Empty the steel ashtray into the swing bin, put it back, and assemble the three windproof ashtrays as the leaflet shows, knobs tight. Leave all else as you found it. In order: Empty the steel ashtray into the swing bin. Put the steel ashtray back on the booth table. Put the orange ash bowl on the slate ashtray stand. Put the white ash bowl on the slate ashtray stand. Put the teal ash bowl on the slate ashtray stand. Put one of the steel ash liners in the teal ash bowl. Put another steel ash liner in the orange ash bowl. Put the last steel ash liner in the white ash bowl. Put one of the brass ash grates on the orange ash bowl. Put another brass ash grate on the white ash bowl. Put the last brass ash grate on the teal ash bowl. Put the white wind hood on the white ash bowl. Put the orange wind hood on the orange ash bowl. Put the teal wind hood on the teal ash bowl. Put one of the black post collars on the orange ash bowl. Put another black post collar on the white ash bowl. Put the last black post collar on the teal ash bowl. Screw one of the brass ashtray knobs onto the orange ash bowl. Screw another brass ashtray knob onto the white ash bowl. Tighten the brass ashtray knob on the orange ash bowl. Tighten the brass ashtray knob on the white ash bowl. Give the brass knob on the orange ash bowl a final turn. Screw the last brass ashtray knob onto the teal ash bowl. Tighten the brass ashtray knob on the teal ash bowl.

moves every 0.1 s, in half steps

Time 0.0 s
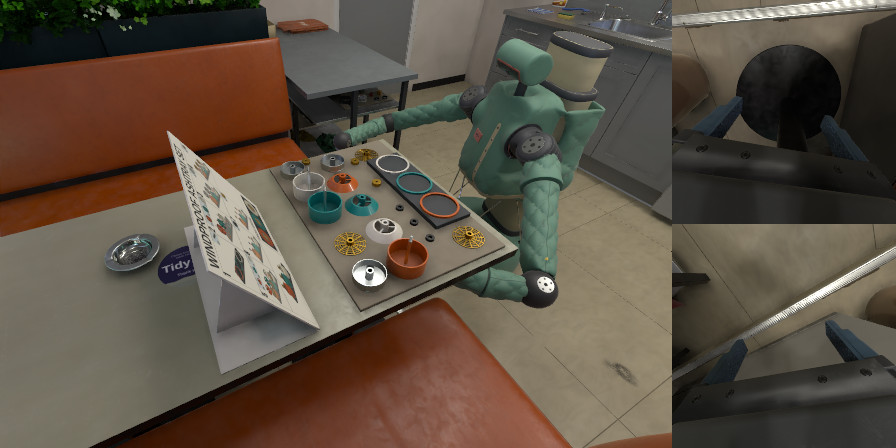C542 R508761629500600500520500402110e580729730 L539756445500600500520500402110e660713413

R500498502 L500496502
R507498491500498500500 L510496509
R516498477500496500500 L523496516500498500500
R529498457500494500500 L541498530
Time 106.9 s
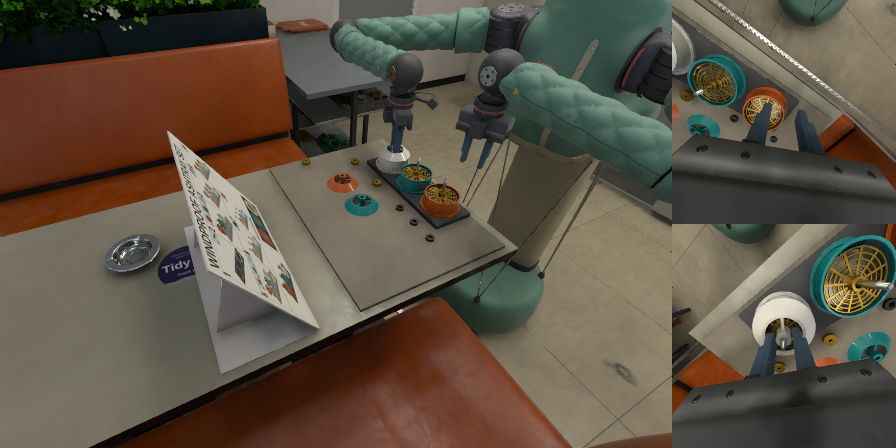C542 R545627476500600500507500400034e510580596 L583613433501600500576500435034e661575336

R502464502 L403518528500500502503
R503444504 L396518531
R502436512e499474504 L399522529
R496438539500498500500e507468539 L397520529
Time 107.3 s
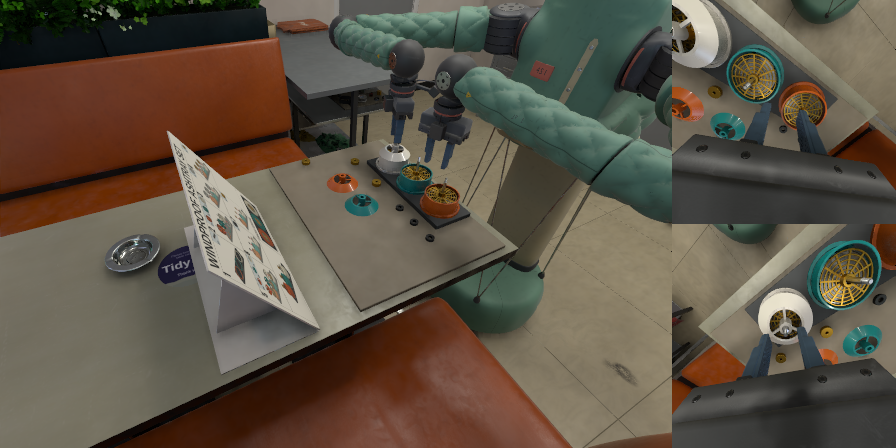C542 R544618477500600500507500400037e510576597 L562618439501600500576500435037e644576345

R491450568 L395518529498498502500
R491468579500498500500 L394518532
R491480568 L396516531e422510555
R494492552 L397520527e423506559
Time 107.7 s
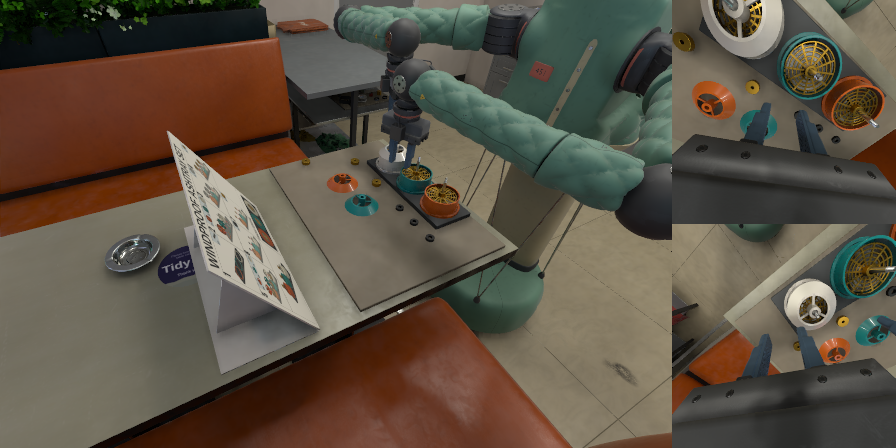C542 R542611491500600500509500400037e515571613 L540622446501600500577499436037e627578356

R496496539 L395520525
R501498520 L397520525
L397518527
L413514525
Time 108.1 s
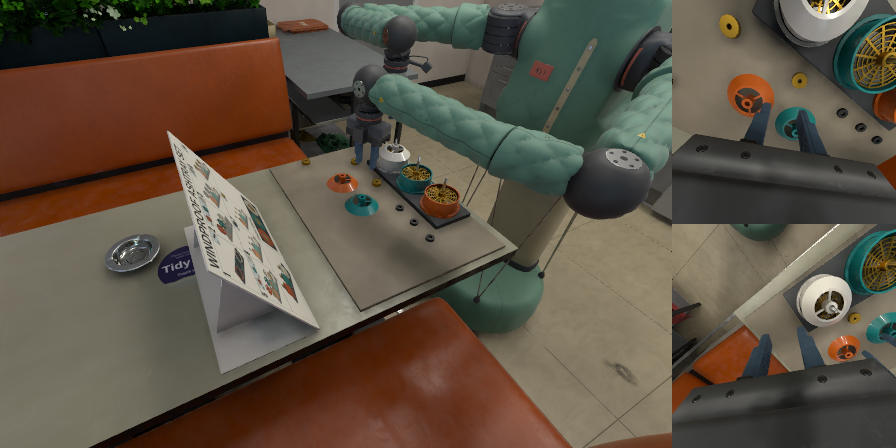C542 R541611497500600500509500400037e517570619 L518627452501600500577499436037e613579369

L430512520500498502500
L448508515e459500545
R504496499 L461504510e468502538
L479498506e478502526
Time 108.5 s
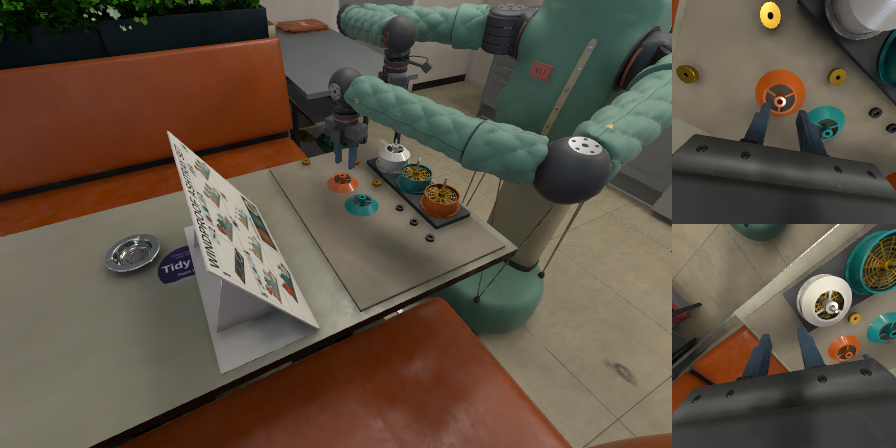C542 R541611497500600500509500400037e517570619 L506630456501600500577500436037e605579378

L494498501
hold
hold
hold
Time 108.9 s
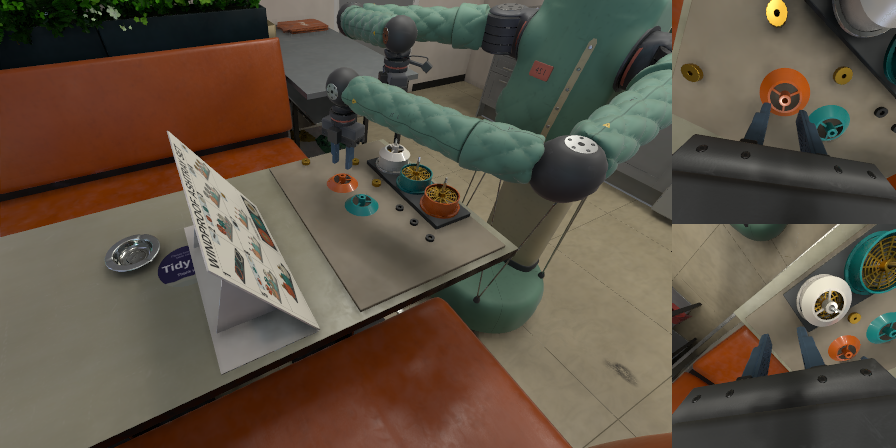C542 R541611497500600500509500400037e517570619 L505630456500600500577500436037e605579378

hold
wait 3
L504496497
hold
hold
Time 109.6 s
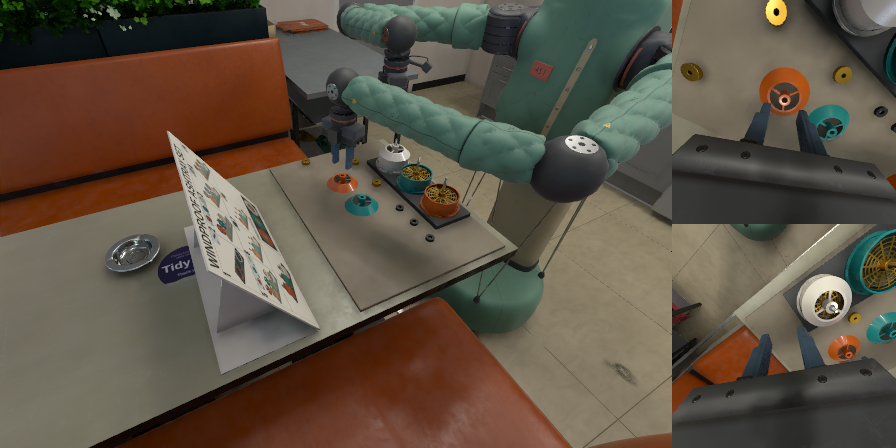C542 R541611497500600500509500400037e517570619 L505630456500600500577500436037e605579378

hold
L506526499
L506552499
L506558499
L504540499
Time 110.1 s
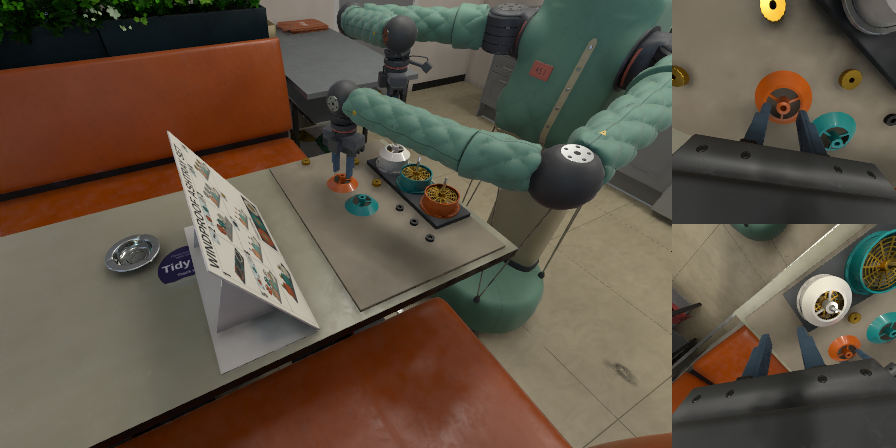C542 R541611497500600500509500400037e517570619 L505637456500600500577500436037e605584378

L504520501
L504510501
hold
hold
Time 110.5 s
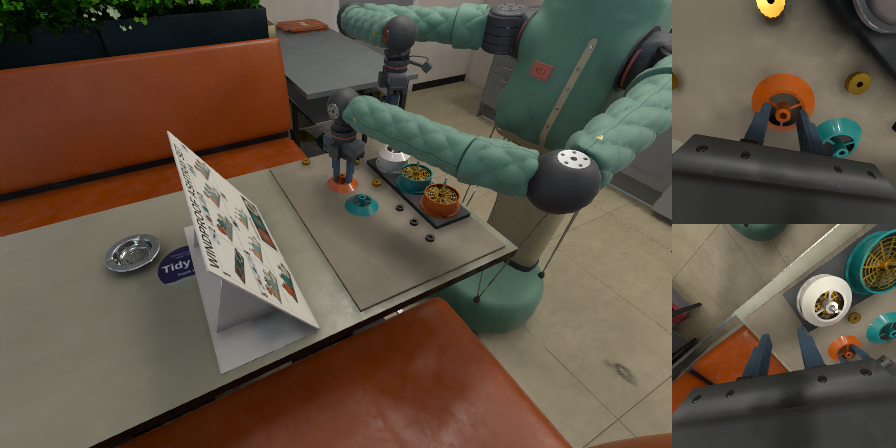C542 R542611497500600500509500400037e517570619 L505642456500600500577500436037e606586378

L502496500500502500463
hold
L502496500500500500500
hold
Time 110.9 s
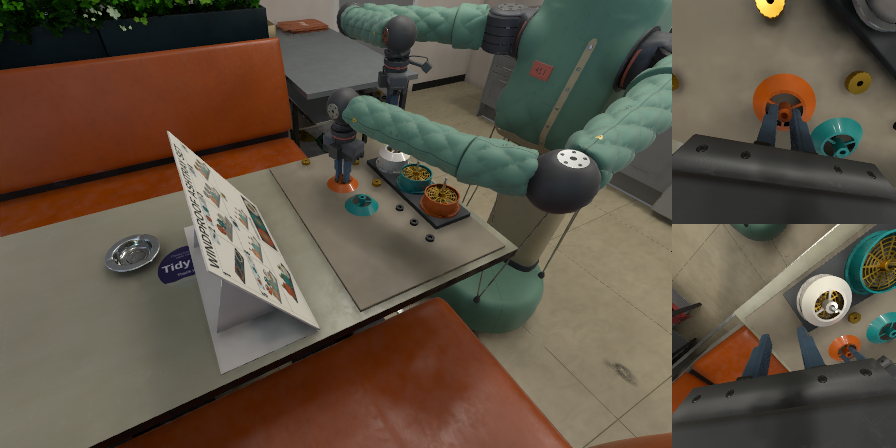C542 R541611497500600500509500400037e517570619 L505642456500600500577500436017e605586378

L504494499
L504480499
L510462496
L534448486e511476482
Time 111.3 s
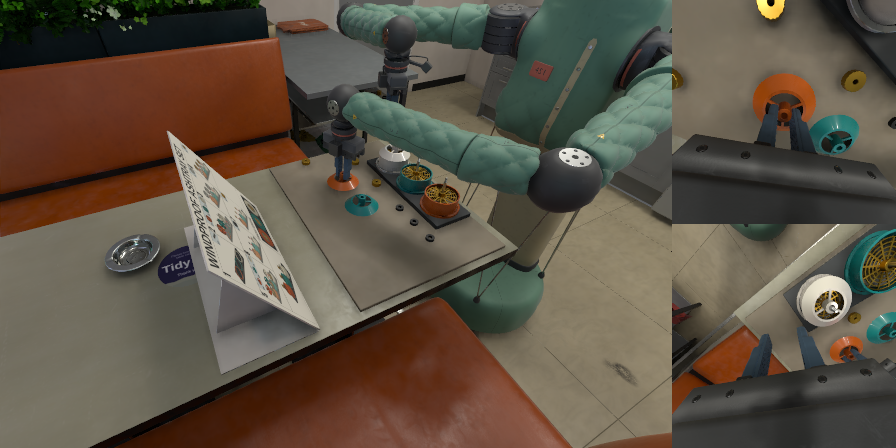C542 R541611497500600500509500400037e517570619 L505640456500600500577500436017e606585378

L563444473
L581444464
R503498495 L589448461
R497502484 L593450460
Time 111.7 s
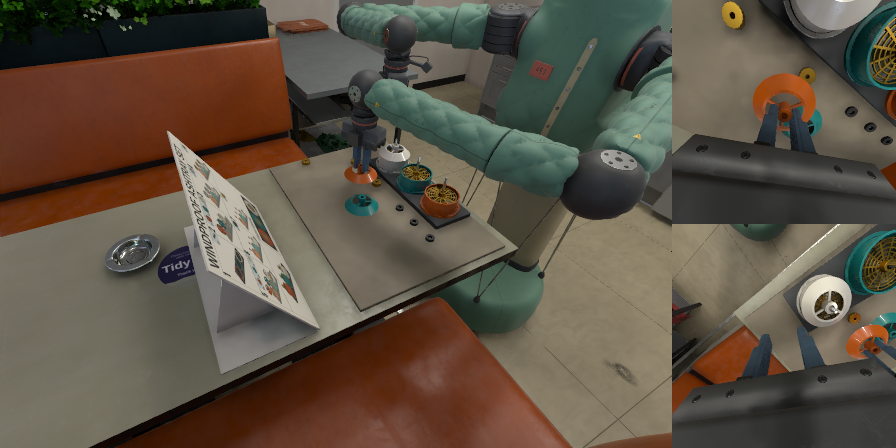C542 R542611496500600500509500400037e517570618 L520628449499600500577500436017e616580366

R491508467 L595454460e558484448
R483512448 L596454458e564484447
R478516431 L594456458e566484448
R475522413500498502500 L597458460e567488452
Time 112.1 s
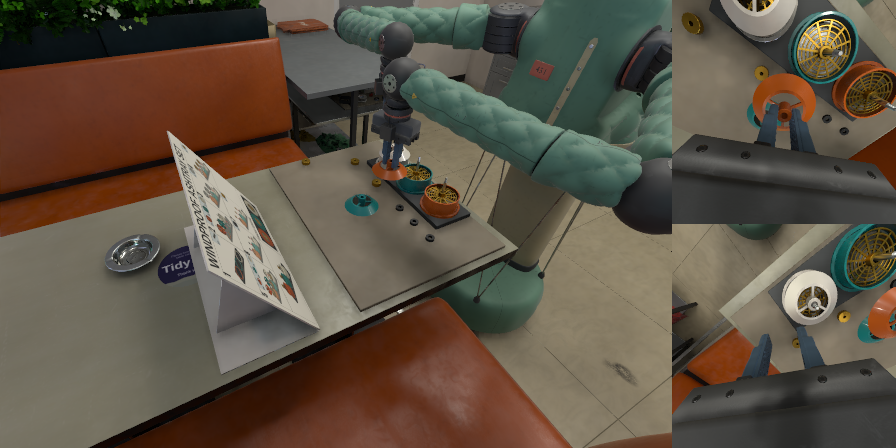C542 R538613489501600500509500400037e513572609 L536620442500600500577500436017e630576354

R472526401 L599460459e571488454
R469524398 L597462460e577490453
R469526398 L595466460
R468530394 L586474466
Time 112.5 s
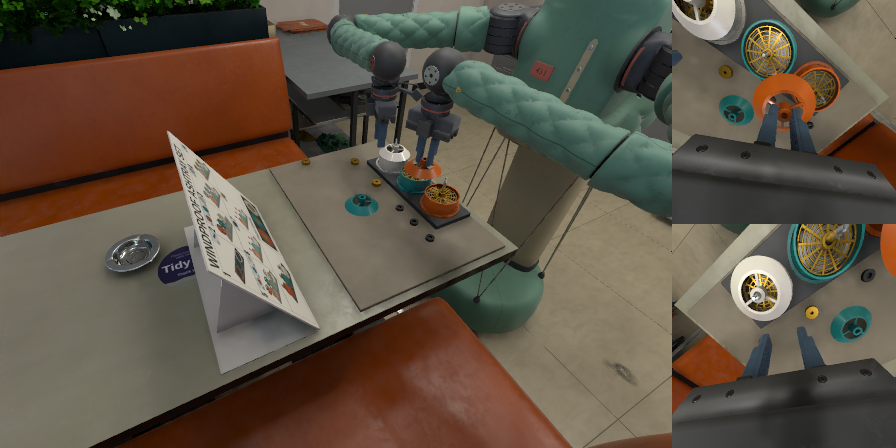C542 R530620466500600501510501400037e508576589 L558612432500600500577500436017e646573343

R468526394 L570480470
R467526396e493518396 L553494479
R467526398e496516401 L540504485
R473522411e499514411 L521504492
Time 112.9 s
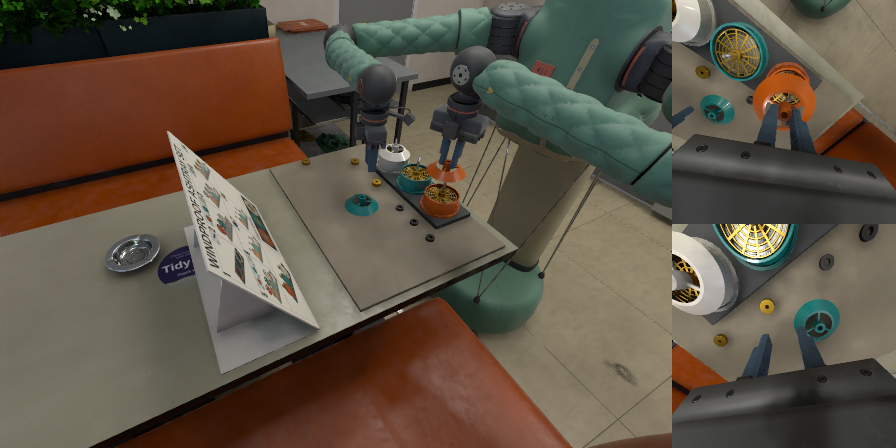C542 R523626445500600501509501400037e505579569 L569611427500600500577500436017e656572338

R478520427e501512423 L510500496
R483510446
R487506460
R494502477
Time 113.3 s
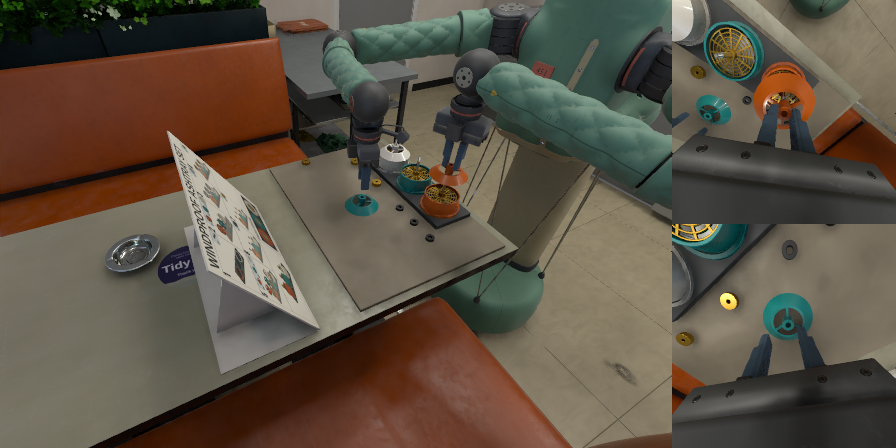C542 R518630432500600501510501400037e505580557 L570611426500600500577500436017e658572338

hold
hold
hold
hold
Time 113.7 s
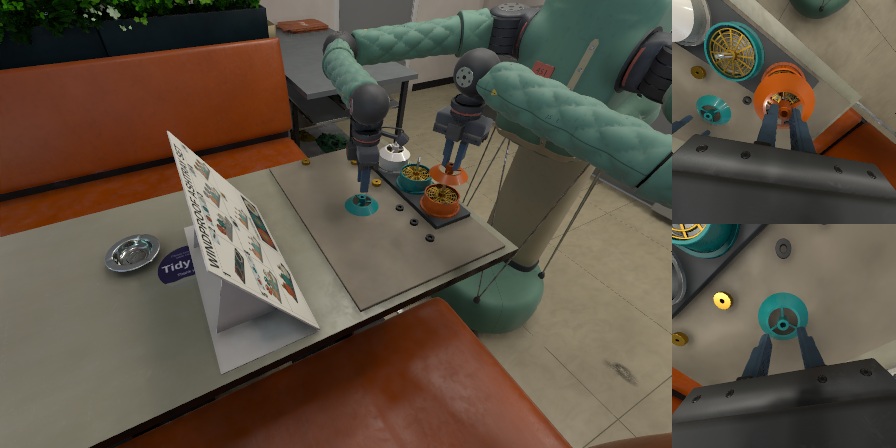C542 R518630431500600500510500400037e505581556 L570611426500600500577500436017e658572338

hold
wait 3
R500498502 L501498504
hold
hold
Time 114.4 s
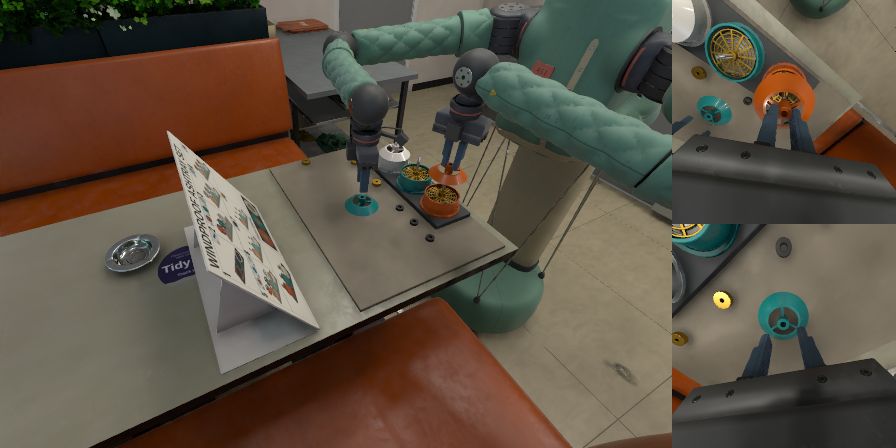C542 R518630431500600500510500400037e505581557 L570611426500600500577500436017e657573338

R502496502
hold
R502500502 L502498500
R504526501 L502506500
R505552503 L502516500
R505556503 L502524500
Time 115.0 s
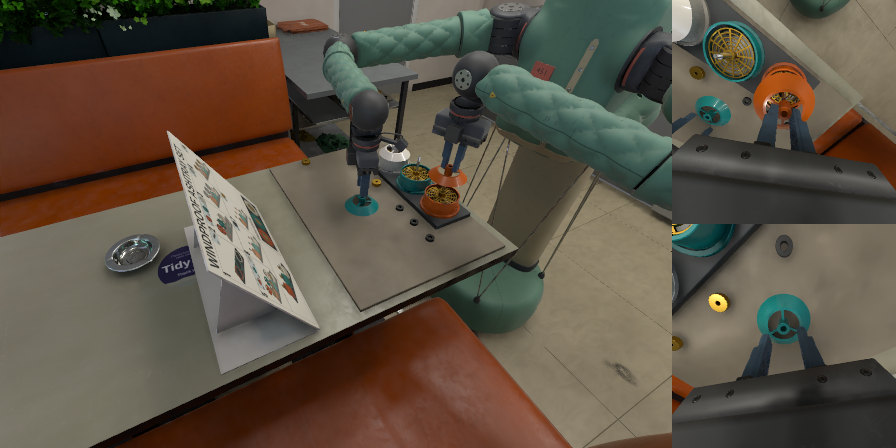C542 R518634431500600500510500400037e506584557 L570612426500600500577500436017e657574338

R502540502 L502526500
R502522500 L502528502
R504510501 L502528502
L502518502
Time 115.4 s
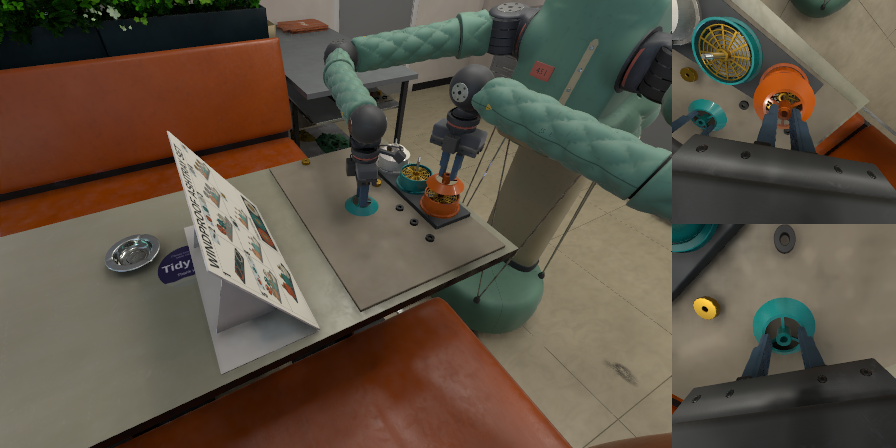C542 R518642431500600500510500400037e506587557 L570619426500600500577500436017e658577338

hold
hold
R500496500500500498464
hold
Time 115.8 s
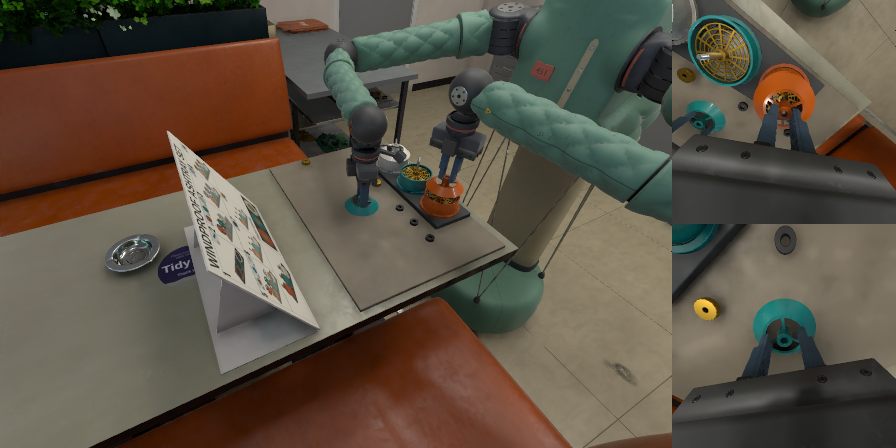C542 R518642431500600500510500400037e506587557 L570620426500600500577500436017e658578338

hold
hold
hold
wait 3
L502512502
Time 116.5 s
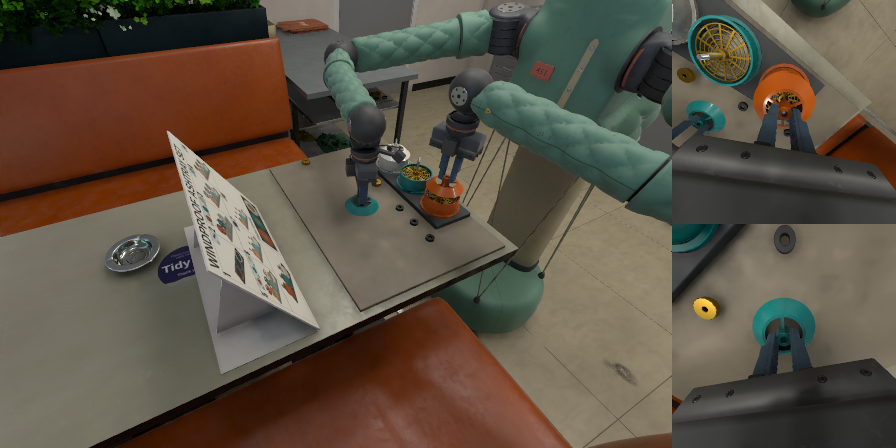C542 R518642431501600500510500400018e506587557 L570620426500600500577500436017e658578338

L502526502
L502530502
L502520502500500500519
hold
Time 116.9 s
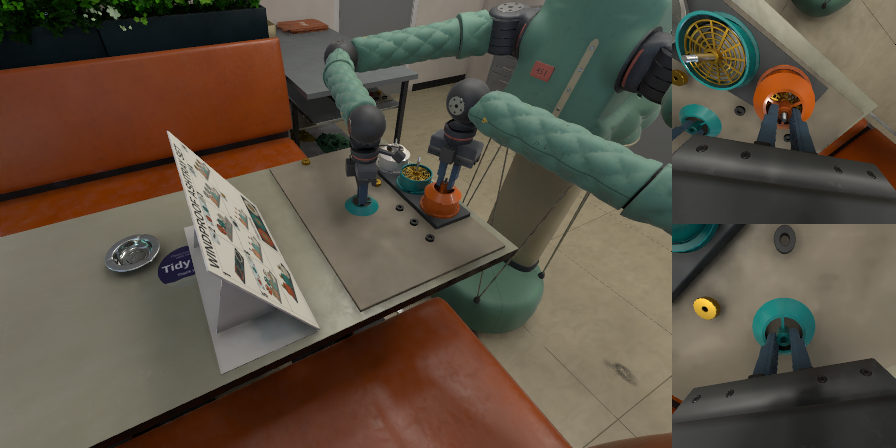C542 R518642431501600500510500400018e506587557 L570626426500600500577500436024e659581338

L502502502
hold
L502496500
L500480498e496490501
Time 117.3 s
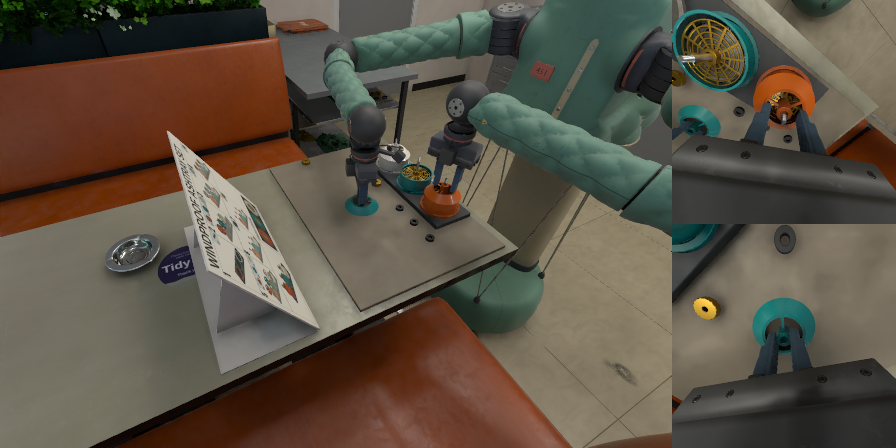C542 R518642431501600500510500400018e506587557 L570626426500600500577500436036e659581338

R502494502 L499468494e498480498
R504480501e500492490 L489478471e507492495
R509460505 L480502442e521506492
R526438512 L472524417500502500500
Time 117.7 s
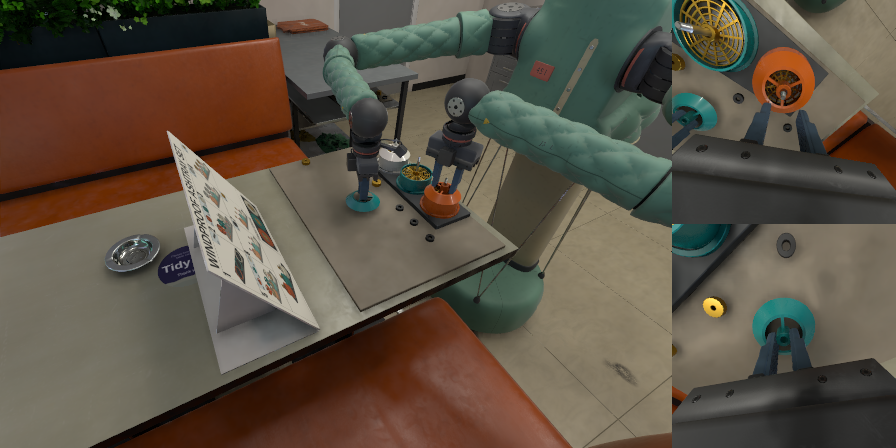C542 R519638432501600500510500400018e506584557 L567623420500600500577500436036e661578337

R546428523 L469538410
R562422532 L472538419
R571422539e497470507 L477532435
R578426544 L484526452
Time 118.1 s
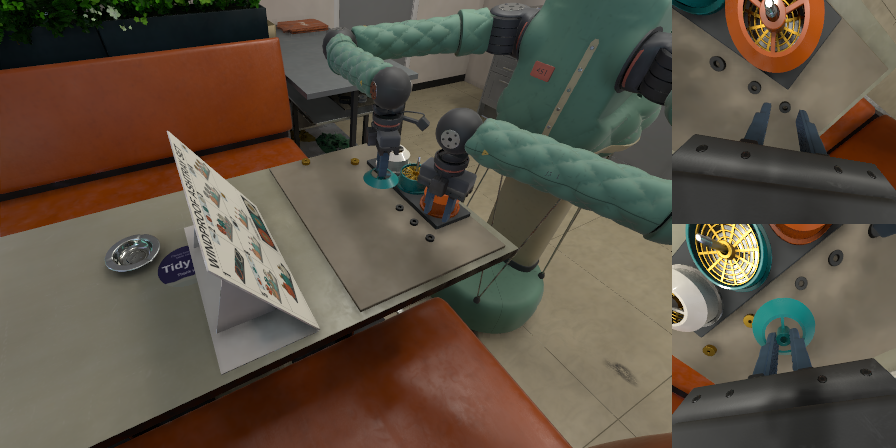C542 R530623437500600500510500400018e505579561 L561631403501600500576500435036e666581335

R580430544 L488520465
R582438545 L493508481500502500500
R582442545 L497500492
R576460540
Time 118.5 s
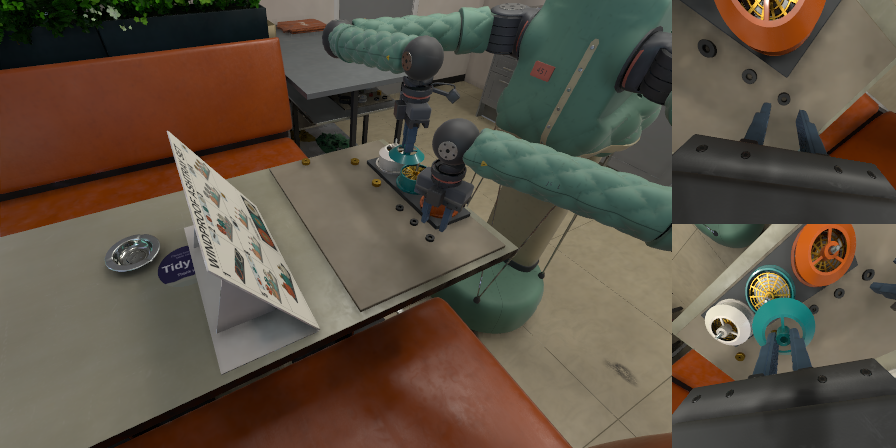C542 R549609447500600500510500400018e505573563 L559634398501600501576500435036e667583335

R567476536e500490498
R546502523
R527518514
R513518508
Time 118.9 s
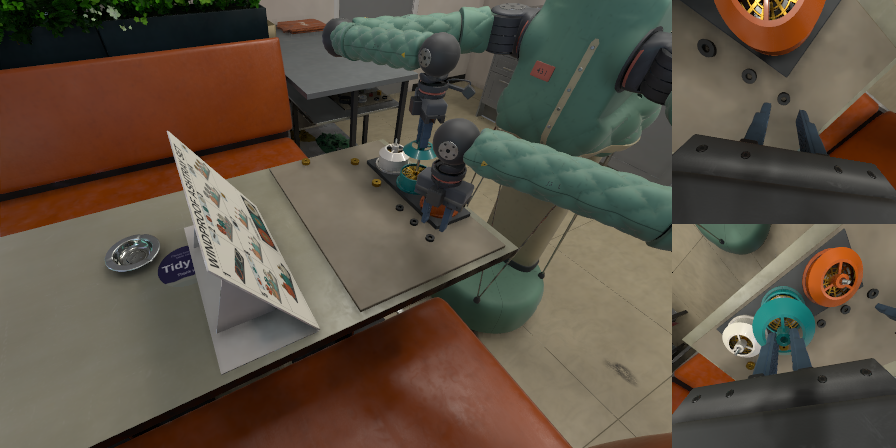C542 R557610451501600500510500400018e505573564 L559634398501600500576500435036e667583335

hold
hold
hold
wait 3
R500510500500502502500 L503528504
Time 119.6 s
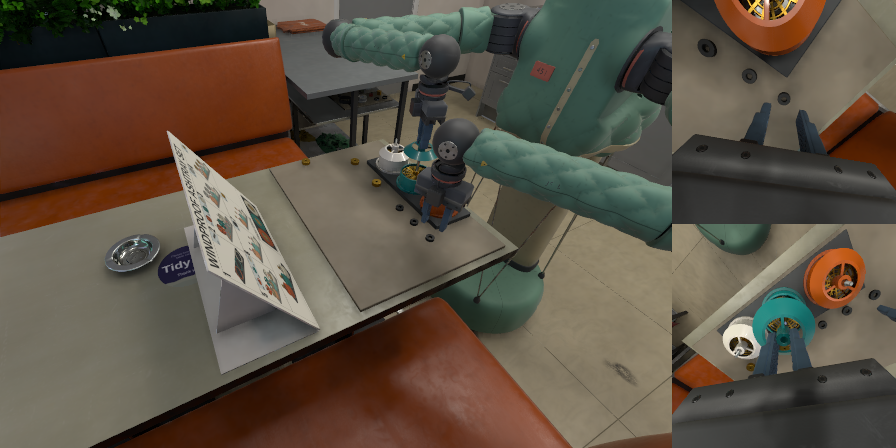C542 R557611451501600500510500400018e505573564 L559634398501600500576500435036e667583335

R500524500 L505556503498500502500e499526504
R500532500 L505560503
R500530502 L502540502
R502528502 L500522502500500500500
